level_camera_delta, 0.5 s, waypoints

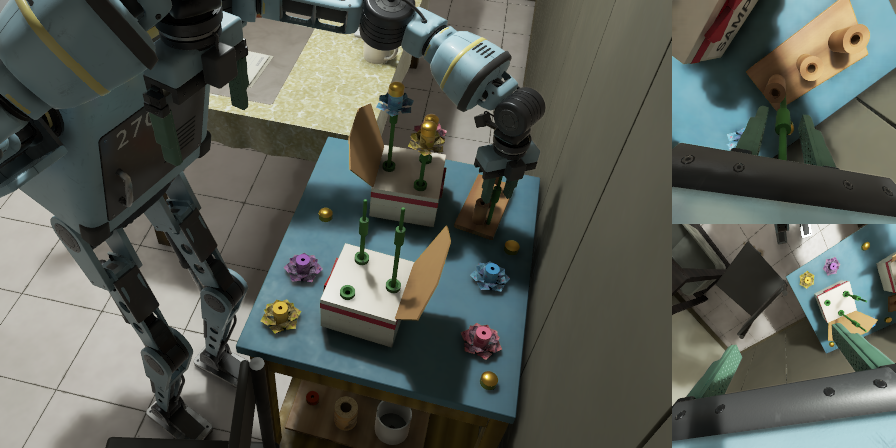R -145 496 601, 0 100 0, 54 0 84, 110. L 341 949 941, 0 100 -1, 96 0 29, 38. Base. Camera 1055, 1 74 67, 100 -1 0

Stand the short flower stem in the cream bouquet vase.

L500500500500500500474 B500500500
